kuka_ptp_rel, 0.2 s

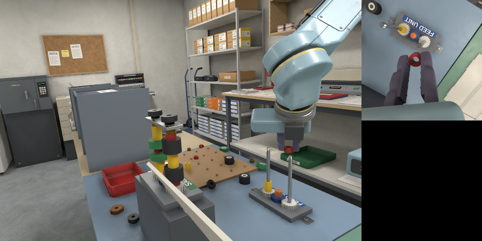R joints -9 41 -7 84 -42 96 -61, 567 -7 167, -38 -31 -87, -64 77 1, 16. Torso joints 534. Camera 981 324 344, -42 -88 -22, -89 45 -8

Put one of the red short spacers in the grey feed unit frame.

PTP_REL {A1 -0.23, A2 0.09, A3 0.10, A4 -0.18, A5 0.00, A6 0.21, A7 0.18}
GRIP(0.0)
